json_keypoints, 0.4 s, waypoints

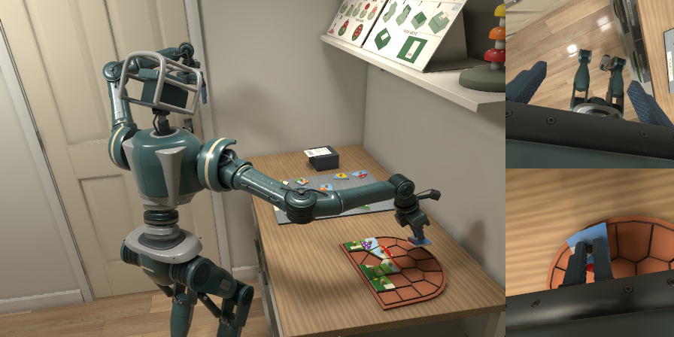R 231 -817 73, 26 -30 -92, -74 -68 1, 10. L 386 158 389, 0 0 -100, 0 -100 0, 110. Base. Camera -866 -915 834, 76 48 -44, 51 -86 -7
{"right": {"points": [198.9, -781.7, 183.2, 241.9, -807.1, 73.0, 219.6, -827.7, 73.2]}, "left": {"points": [385.4, 158.0, 508.7, 385.6, 92.9, 388.7, 385.5, 222.9, 388.6]}, "base": [0.0, 0.0, 0.000]}

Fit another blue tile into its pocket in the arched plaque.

{"right": {"points": [185.7, -790.1, 176.4, 224.2, -821.2, 66.6, 209.0, -834.2, 66.8]}, "left": {"points": [385.4, 158.2, 508.7, 385.5, 93.1, 388.7, 385.3, 223.1, 388.6]}}
